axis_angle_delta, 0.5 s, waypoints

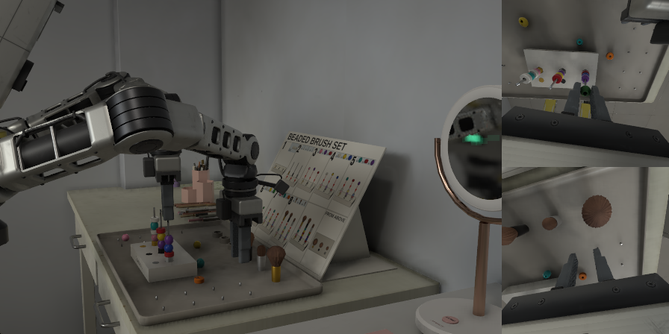R 516 -141 811, 0 0 -100, 10 -99 0, 29. L 387 -63 887, 1 0 -100, -7 -100 0, 18. Base. Camera 227 -1116 1147, 30 94 -16, 95 -30 0

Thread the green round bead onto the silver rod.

left position: 0.0 0.0 -3.3; gripper: 1.2
base: 0.0 0.0 0.0
